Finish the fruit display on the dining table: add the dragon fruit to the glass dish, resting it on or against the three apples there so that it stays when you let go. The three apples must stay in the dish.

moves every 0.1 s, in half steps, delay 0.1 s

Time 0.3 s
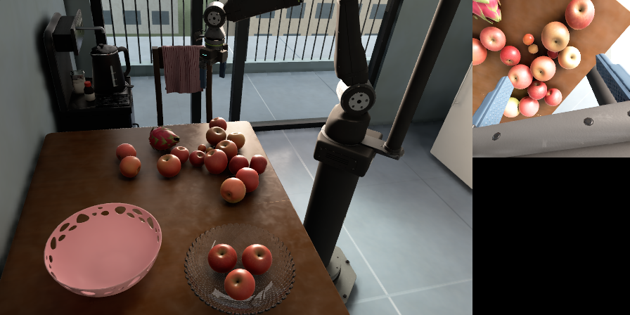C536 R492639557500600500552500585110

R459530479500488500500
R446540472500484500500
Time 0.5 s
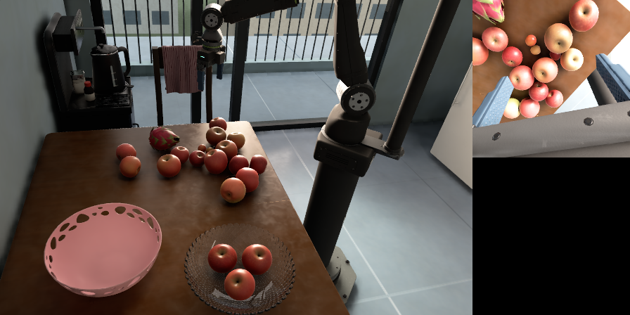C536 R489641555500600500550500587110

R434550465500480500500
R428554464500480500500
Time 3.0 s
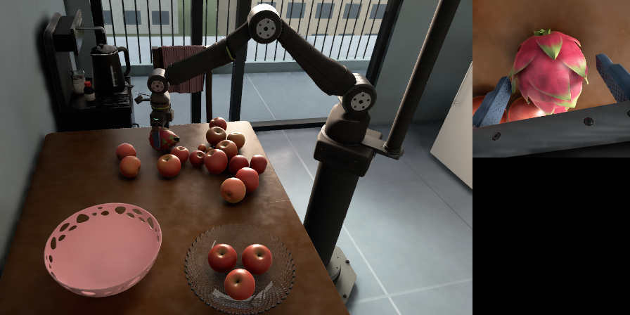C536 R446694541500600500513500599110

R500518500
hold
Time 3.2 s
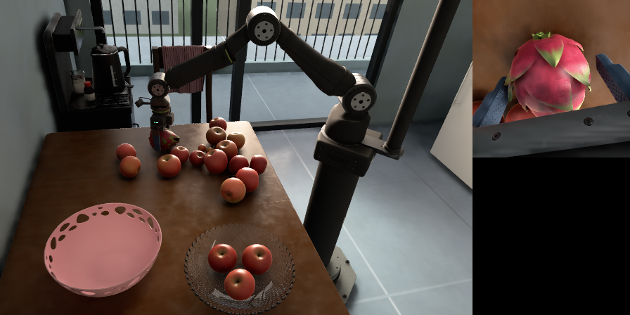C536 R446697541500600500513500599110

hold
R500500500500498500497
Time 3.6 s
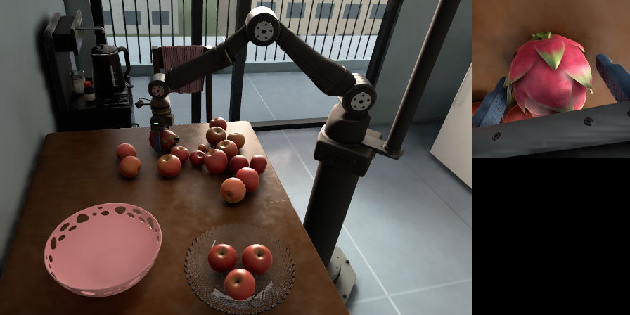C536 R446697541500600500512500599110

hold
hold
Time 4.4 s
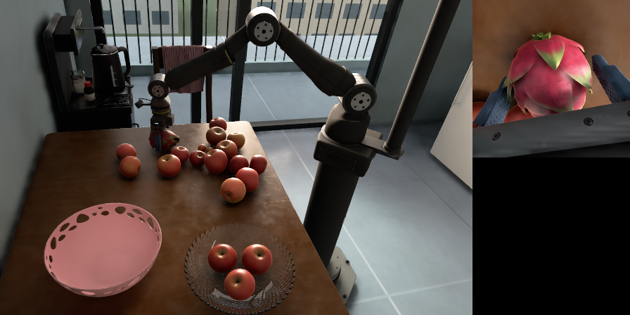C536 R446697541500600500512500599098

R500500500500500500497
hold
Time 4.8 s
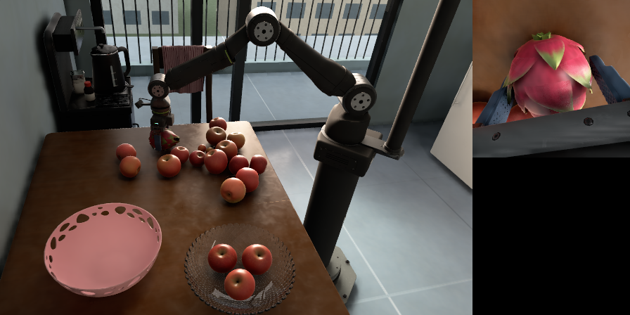C536 R446697541500600500512500599092

R500500500500500500497
hold
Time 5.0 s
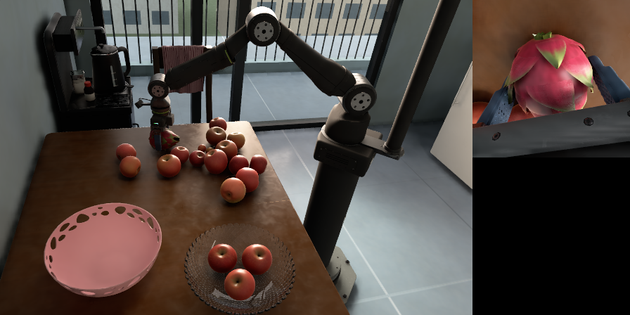C536 R446697541500600500512500599092

R500500500500500500497
hold
R500500500498500500497
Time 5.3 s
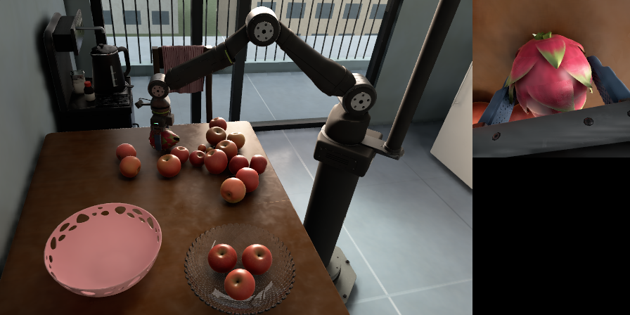C536 R446697541500600500512500599090

hold
R500500500500500500497
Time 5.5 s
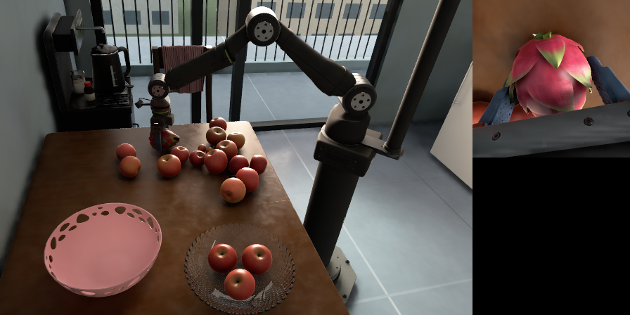C536 R446697541500600500512500599089

hold
R500500500500500500497
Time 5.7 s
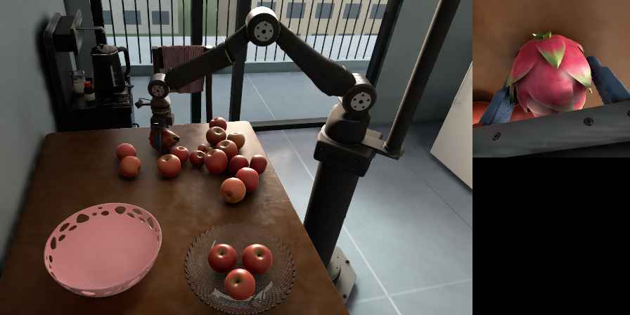C536 R446697541500600500512500599089

hold
R500500500500500500497
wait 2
R500492500500500500497
R500478500
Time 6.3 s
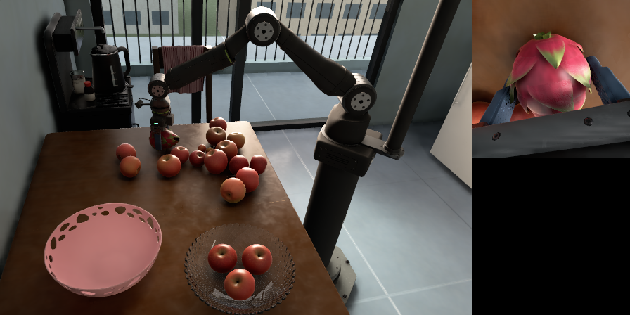C536 R446697541500600500512500599088

R498458500
R500444500
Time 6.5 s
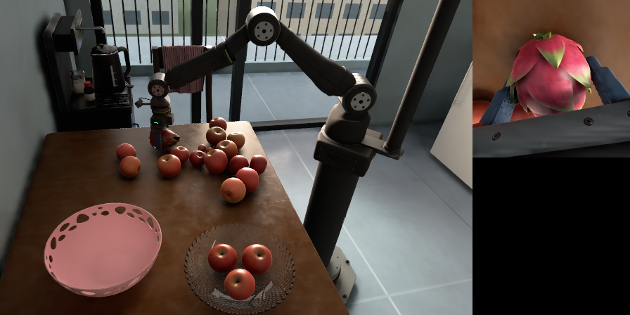C536 R446696541500600500512500599088

R500434496
R505434492
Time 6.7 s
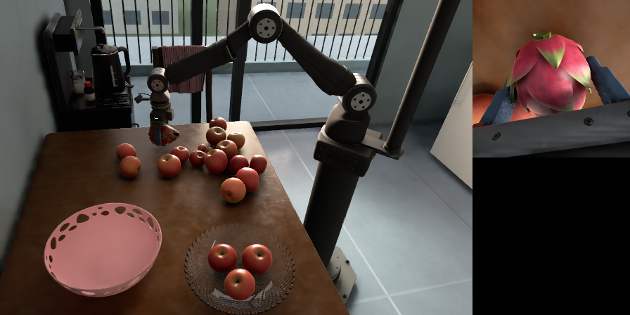C536 R446690541500600500512500599088

R505440488
R507452488
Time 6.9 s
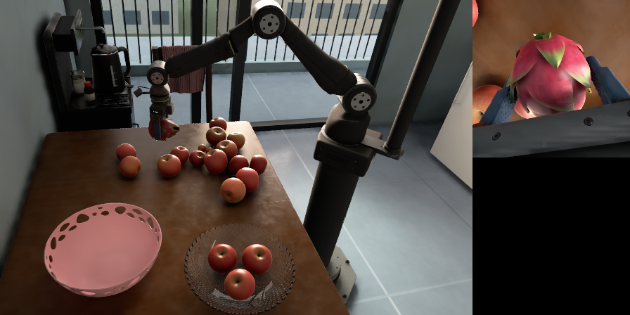C536 R446684541500600500512500599088

R505468490
R502484494
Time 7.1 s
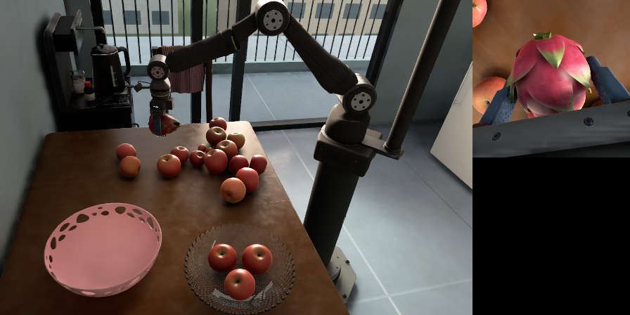C536 R447679539500600500512500599088

hold
hold
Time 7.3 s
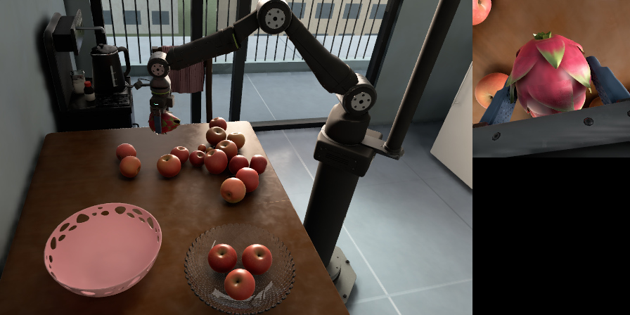C536 R447677539500600500512500599088

R502494498
R507476485500498500500
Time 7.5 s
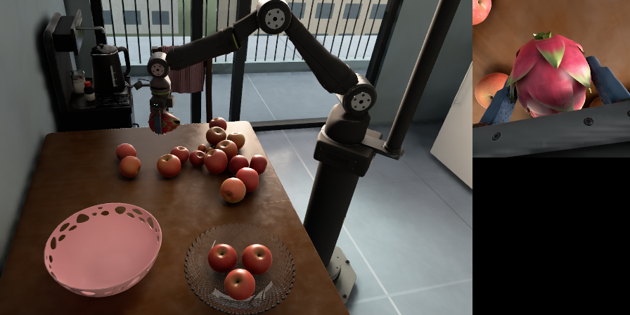C536 R447677539500600500512500599088

R517456467500496500500
R528444442500492500500
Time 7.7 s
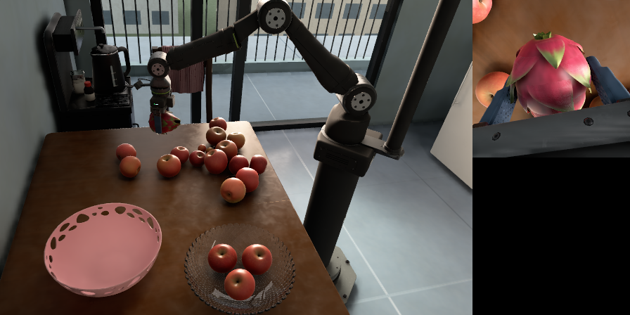C536 R448676538500600500511500599088

R540446427500490500500
R547458411500488500500
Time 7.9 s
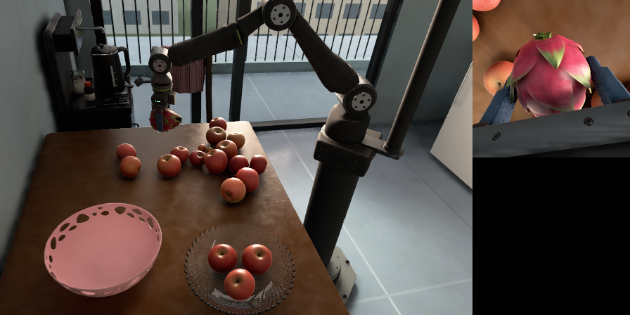C536 R451670532500600500509500600088

R549470405500488500500
R552482402500488500500
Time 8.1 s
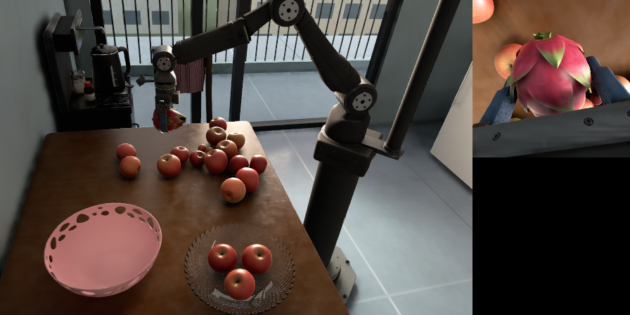C536 R455666523500600500505500600088

R554488402498488500500
R552494402498488500500
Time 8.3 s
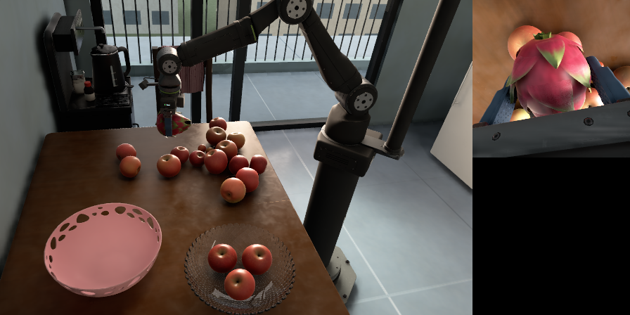C536 R460664513500600501500499600088

R552498400500488498500
R552498400500488500500
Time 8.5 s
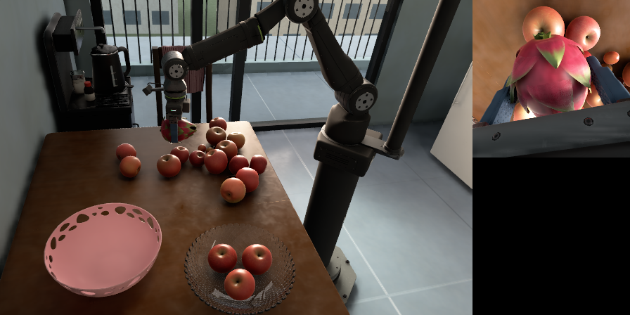C536 R466663503500600500496500600088

R552498402500488500500
R552496402500488500500
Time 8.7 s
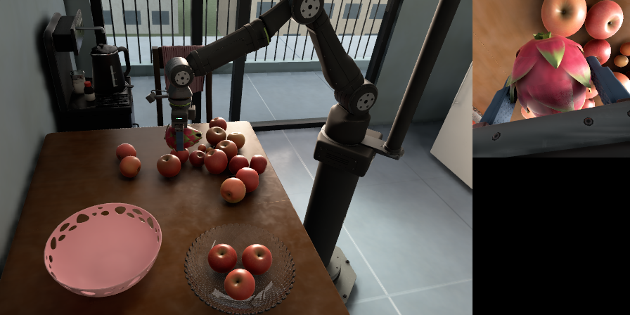C536 R471663492500600500492500600088

R554498400500488498500
R554498402498488500500
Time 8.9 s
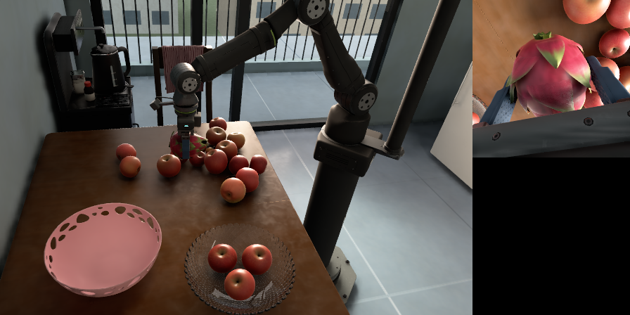C536 R476663482500600500487499599088

R552498400498488500500
R554496400500488500500
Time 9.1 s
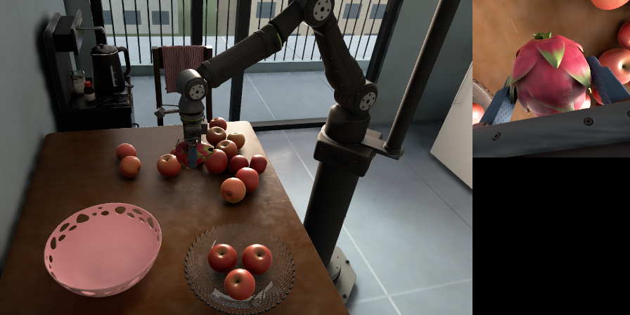C536 R482663472500600500483500599088

R552498402500488500500
R552498402500488500500
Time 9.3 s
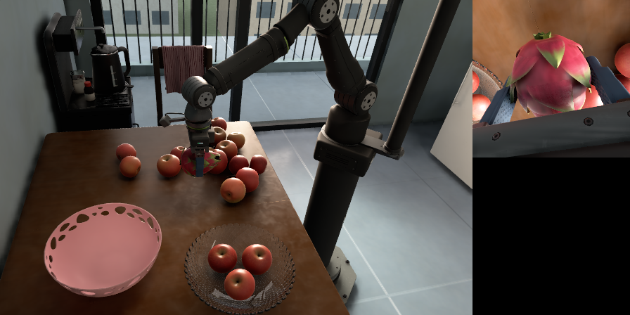C536 R487663462500600500479500598088

R552498400500488500500
R552498400500488500500
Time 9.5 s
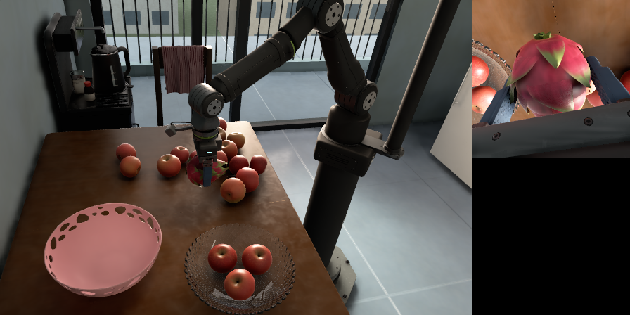C536 R492663451500600500475500597088

R552498400498488500500
R552498402498488498500
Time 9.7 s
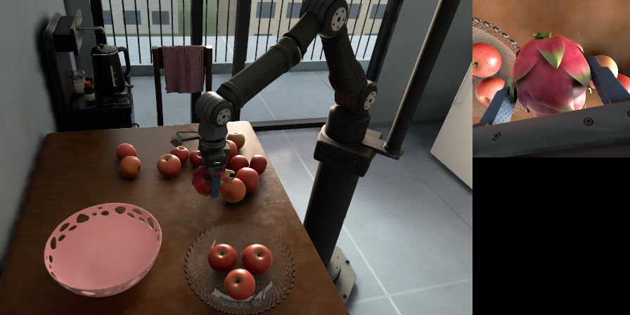C536 R498663441499600501471499596088

R554498400500488500500
R552502400500488500500
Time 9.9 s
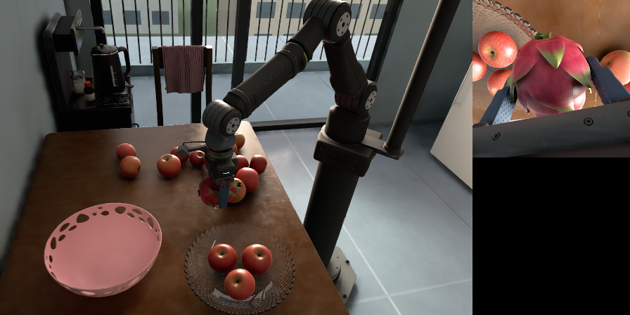C536 R503663431500600500467500594088

R551506404500490500500
R549514407498488500500
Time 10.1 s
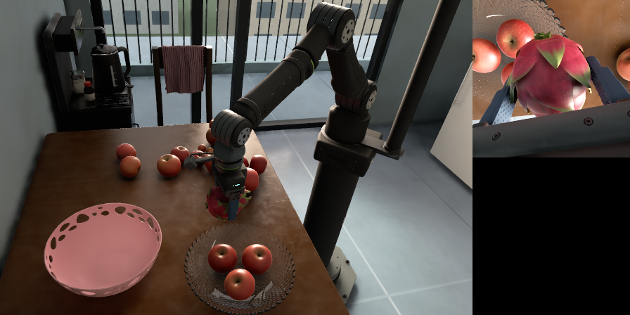C536 R508664420500600501463499593088

R545522415498488500500
R535532432500488500500
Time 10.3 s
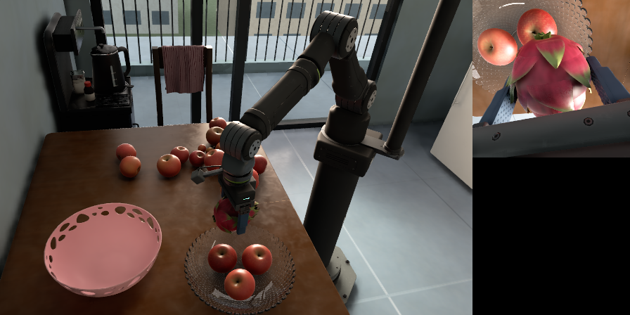C536 R514665410500600500459500591088

R526536450500490500500
R516536469498490500500
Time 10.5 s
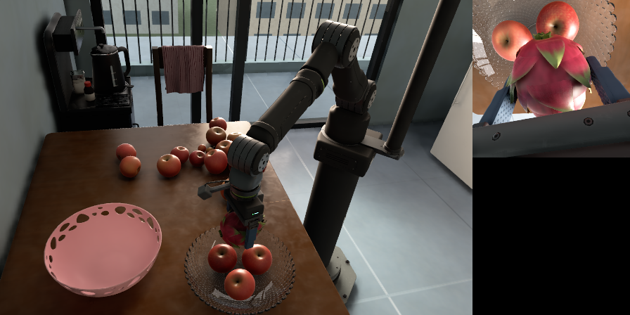C536 R517668403500600500455500589088

R507532485498492500500
R502520496
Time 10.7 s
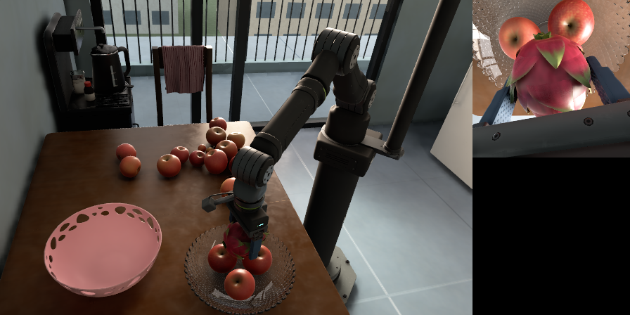C536 R519672399500600500452500588088

hold
R500498500
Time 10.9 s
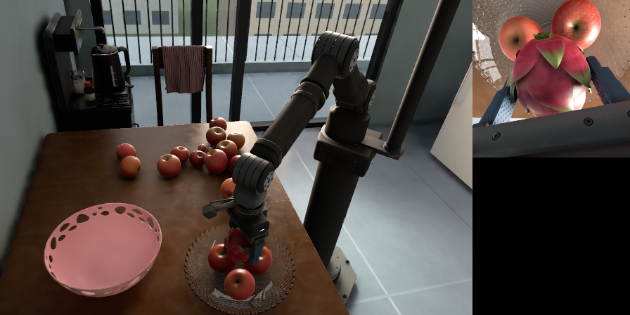C536 R520675398500600500450500587088

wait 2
R498508502
R498520504
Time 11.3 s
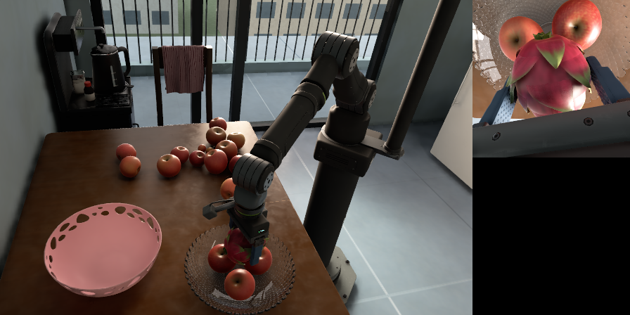C536 R520675398500600500450500587088

R498528504
R500524504
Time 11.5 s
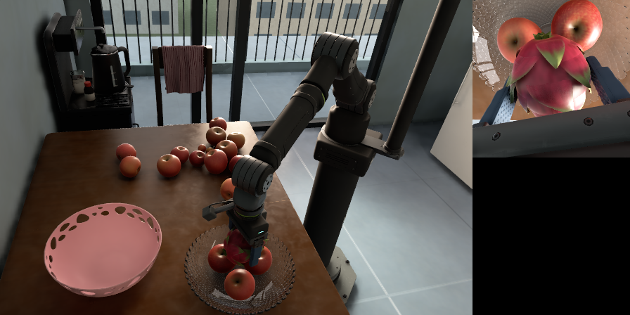C536 R519677399500600500450500587088

R500518502
R500512500
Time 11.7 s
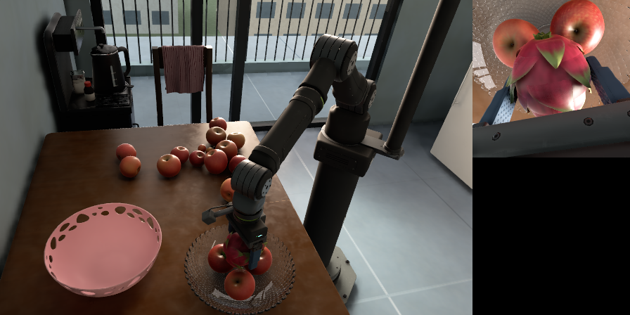C536 R519680399500600500450500587088

hold
hold
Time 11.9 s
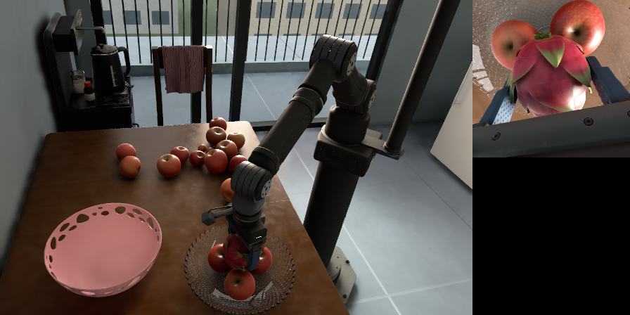C536 R519681399500600500450500587088

hold
R502510502500500500523
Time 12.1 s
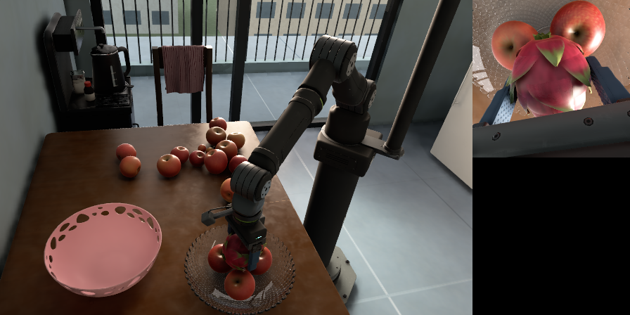C536 R519681399500600500450500587087

hold
R504508502
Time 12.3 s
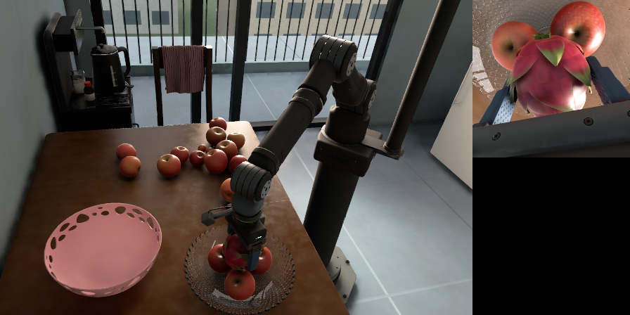C536 R519681399499600499450500587088

hold
hold
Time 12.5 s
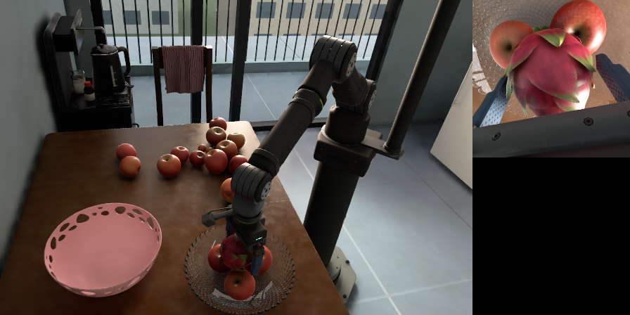C536 R519682399500600500450500587110

hold
R500492500
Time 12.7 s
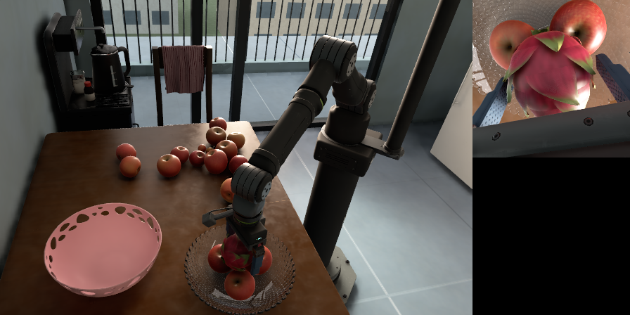C536 R519682399500600500450500587110

R500476500
R500454500
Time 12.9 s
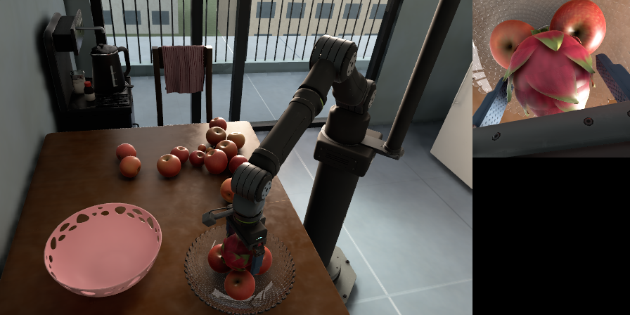C536 R519681399500600500450500587110

R500436498
R500422500
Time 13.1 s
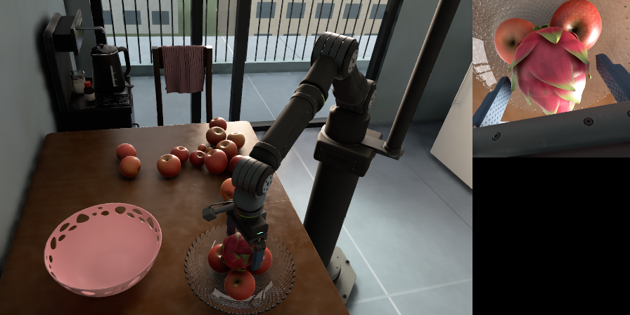C536 R519676399500600499450500587110

R504414504
R511414517
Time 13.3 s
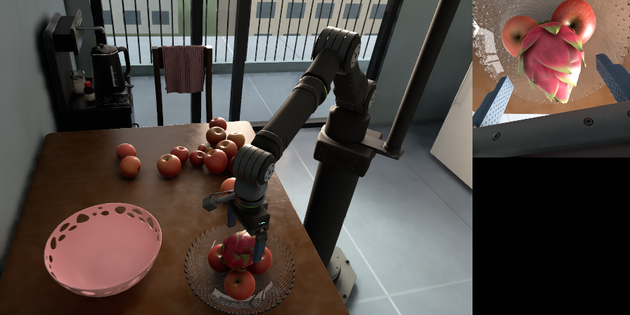C536 R519668399499600499450500587110

R520422530
R527434540
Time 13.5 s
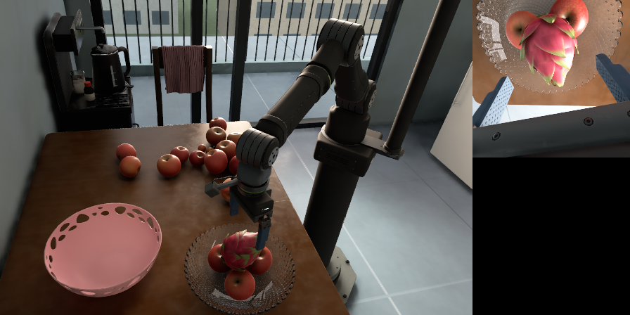C536 R521659401499600499450500587110

R529446544
R525462540
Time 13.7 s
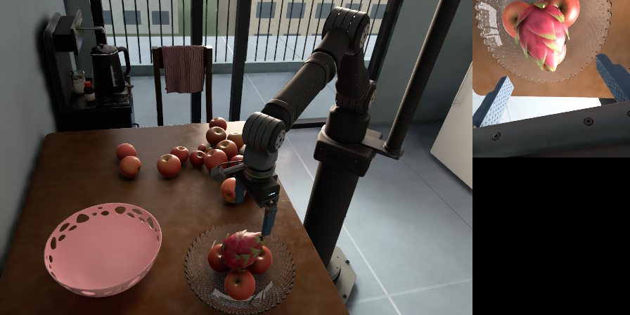C536 R524652405499600499450500587110

R521472534
R514484521502500498500
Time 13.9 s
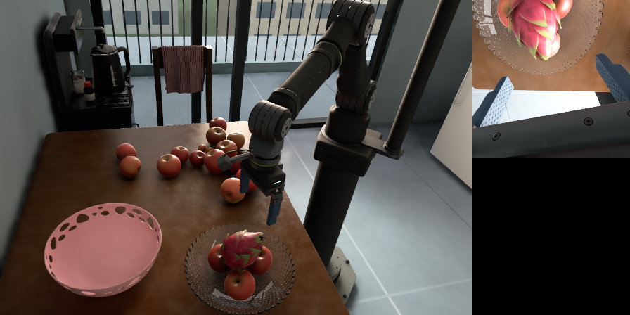C536 R526649409499600499450500587110

R507492511
hold
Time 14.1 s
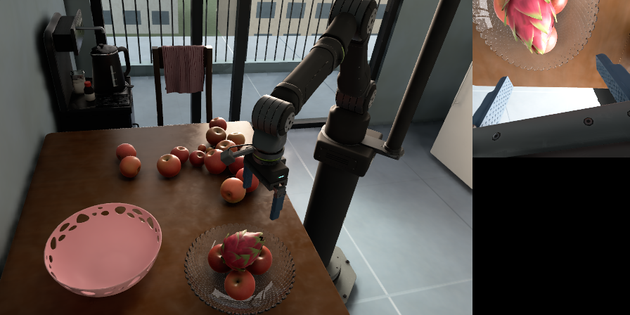C536 R528647411500600500450500587110

R500500500
hold
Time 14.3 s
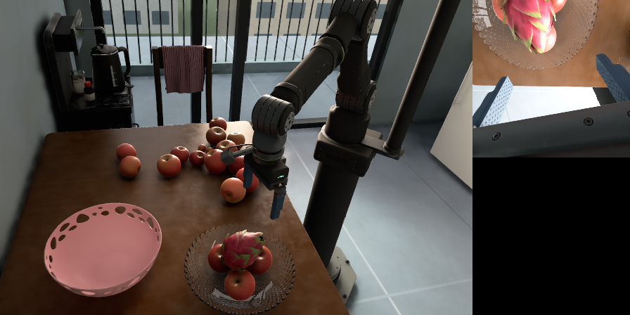C536 R528647412500600500450500587110

hold
hold
